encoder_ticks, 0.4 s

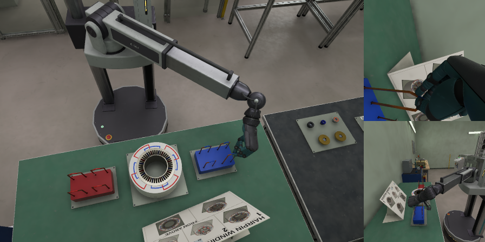R joints -50 91 275 -49 -74 25, 680 517 194, 22 -56 -80, 94 34 2, 0, tips 15 40 122, 23 53 121, 6 52 122, -8 28 67, -17 31 59. Torso joints 699. Base. Camera 979 183 1081, -46 12 -88, 12 99 7
1480,3084,275,1492,1209,2328,0,15,40,122,23,53,121,6,52,122,-8,28,67,-17,31,59,699,0,0,2048

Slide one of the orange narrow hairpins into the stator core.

1495,3168,248,1567,1261,2146,0,16,57,115,21,43,117,6,45,118,-8,28,64,-16,31,61,699,0,0,2048
